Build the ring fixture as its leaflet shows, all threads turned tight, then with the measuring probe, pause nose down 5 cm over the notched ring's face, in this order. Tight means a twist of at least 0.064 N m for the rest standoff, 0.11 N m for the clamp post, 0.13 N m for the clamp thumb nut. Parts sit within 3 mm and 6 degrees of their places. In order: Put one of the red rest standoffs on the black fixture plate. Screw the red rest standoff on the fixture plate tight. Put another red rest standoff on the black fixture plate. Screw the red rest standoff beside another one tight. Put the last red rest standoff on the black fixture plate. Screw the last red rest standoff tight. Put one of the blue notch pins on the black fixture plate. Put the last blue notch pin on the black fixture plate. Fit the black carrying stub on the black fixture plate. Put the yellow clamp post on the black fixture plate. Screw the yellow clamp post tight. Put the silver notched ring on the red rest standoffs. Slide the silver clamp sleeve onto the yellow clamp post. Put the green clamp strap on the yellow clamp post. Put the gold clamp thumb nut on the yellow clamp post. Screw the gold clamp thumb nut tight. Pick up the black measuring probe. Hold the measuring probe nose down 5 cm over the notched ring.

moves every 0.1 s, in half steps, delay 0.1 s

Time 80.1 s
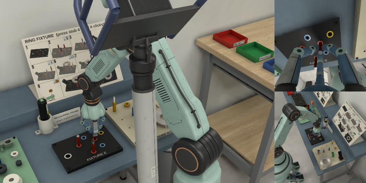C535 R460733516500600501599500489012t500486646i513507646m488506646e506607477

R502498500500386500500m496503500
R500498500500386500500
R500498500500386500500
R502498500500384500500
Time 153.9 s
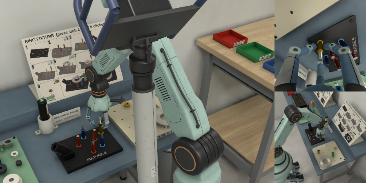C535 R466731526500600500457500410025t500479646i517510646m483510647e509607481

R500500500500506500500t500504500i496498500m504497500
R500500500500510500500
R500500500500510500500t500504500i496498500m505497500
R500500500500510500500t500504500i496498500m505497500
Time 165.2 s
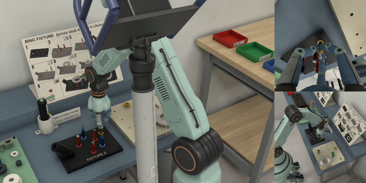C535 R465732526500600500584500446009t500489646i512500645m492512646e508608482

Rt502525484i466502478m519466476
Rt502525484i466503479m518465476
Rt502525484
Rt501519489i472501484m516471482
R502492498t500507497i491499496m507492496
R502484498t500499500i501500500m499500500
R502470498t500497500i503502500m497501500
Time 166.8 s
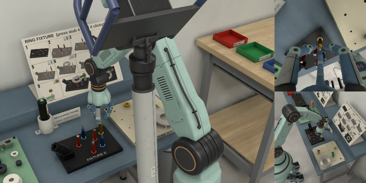C535 R466724526500600500584500445027t500478647i518510646m482511647e511604478

R506474503502500500500t500471500i526515500m474515500
R529462508506504503500t500465500i532519500m468518500
R556458516511508506500t500469500i530517500m470517500
R583468524519512509500t500479499
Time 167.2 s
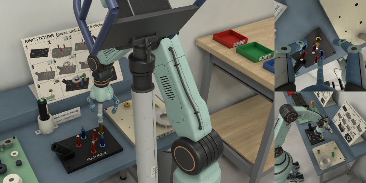C535 R472716528498600504582504443102t500440647i551529647m449529648e518599474

R601482529523514511500m490506499
R607492532522514513500
R609498532521514511500t500499500
R607502532515514508500
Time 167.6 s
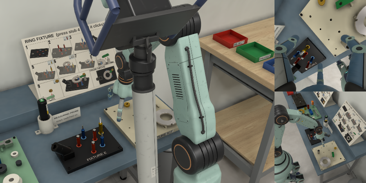C535 R494714535490597521574522437124t500430646i561535647m440535647e530593466

R606506534505514505500
R604510535494514499500
R606516536486516496500
R602526535479514491500
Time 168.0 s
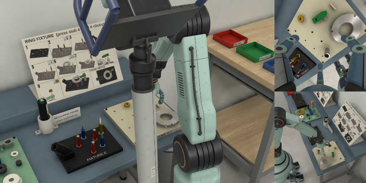C535 R518716542490598520567521428124t500430646i561535647m439535647e535593470

R596536534473514488500
R579550530475514488500
R557560523479514489500
R532550513487508492500
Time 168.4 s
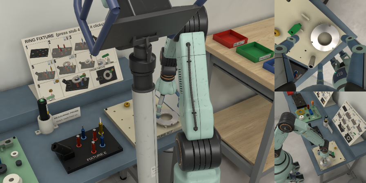C535 R535726548498600502560503420124t500430646i561535647m439535647e538601486

R512534504495504495500
R502518500
hold
hold
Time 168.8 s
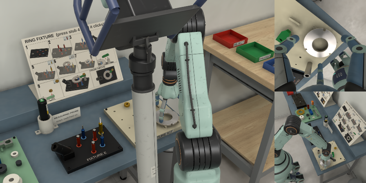C535 R537731548500600500558500419124t500430646i561535647m439535647e538604490

hold
hold
R498508498
R498516498
R498526500
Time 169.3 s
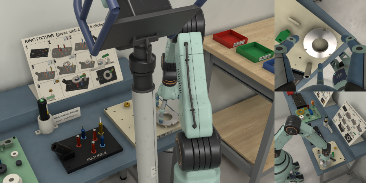C535 R537733548500600500558500419124t500430646i561535647m439535647e538604491

R498532500500498500500
R500528500
R500518500
hold
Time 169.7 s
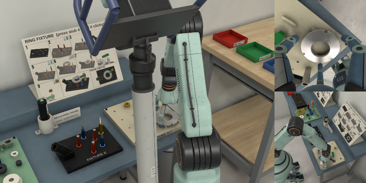C535 R537738548500600500559500419124t500430646i561535647m439535647e537607494

R500502498
hold
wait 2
Rt500506500i496498500m504498500
hold
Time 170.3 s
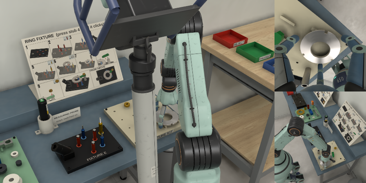C535 R537739548500600500559500419124t500430646i561535647m439535647e537607494

Ri496498500m504498500
Rt500502500i496498500m504497500
Ri496498500m504497500
Rt500497500i496498500m504497500
Ri496498500m504498500
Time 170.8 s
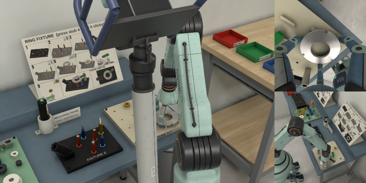C535 R537739548500600500559500419111t500435646i555531647m446531647e537607494

Rt500501500
Rt500508501i491495501m509495501
Rt500514501i485492501m516492501
Rt500515501i482490500m519490500
